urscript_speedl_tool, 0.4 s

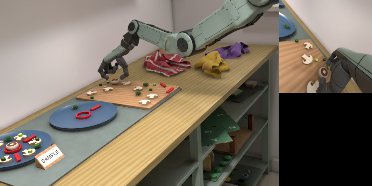R -176 583 1822, -3 100 1, -98 -3 19, 33, tips 22 20 133, 21 92 134, 8 52 89, -13 49 80. Base. Camera 627, -3 34 94, 99 10 0

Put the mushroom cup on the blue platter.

speedl(in_tool([-0.001, -0.002, 0.040, 0.02, 0.00, 0.00]), a=5)
rq_move(222)
set_thumb([0.001, 0.027, -0.007])
set_index([0.005, -0.024, -0.006])
set_middle([0.000, 0.000, 0.000])
set_ring([0.000, 0.000, 0.000])
set_base([0.000, 0.000, 0.000])
